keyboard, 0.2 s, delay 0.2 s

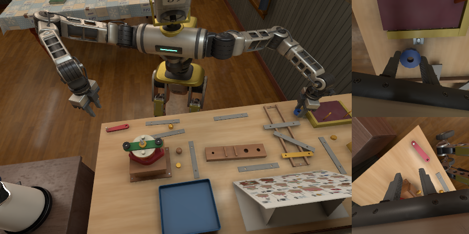R -360 605 470, 0 100 0, 30 0 96, 36. L 595 798 575, 0 100 0, -15 0 -99, 42. Base. Camera 827, -4 82 57, 100 4 0

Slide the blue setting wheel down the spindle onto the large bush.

L> a28 r35 s10 x10
